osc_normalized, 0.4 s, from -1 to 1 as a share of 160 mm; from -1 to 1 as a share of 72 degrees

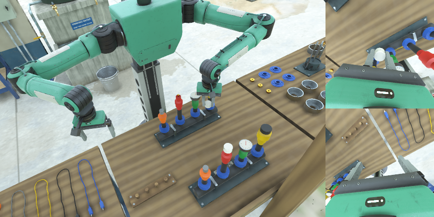R 490 -462 322, 1 1 -100, -41 -91 -1, 108. L 514 65 221, 0 0 -100, -65 -76 0, 31. Base. Camera 1093 -414 983, -64 26 -72, 48 87 -11

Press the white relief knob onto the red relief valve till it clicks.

[0.000, 0.000, 0.000, 0.000, 0.000, 0.000, -0.96, -0.284, -0.400, 0.443, 0.001, 0.001, 0.037, 0.61, 0.000, 0.000, 0.000]
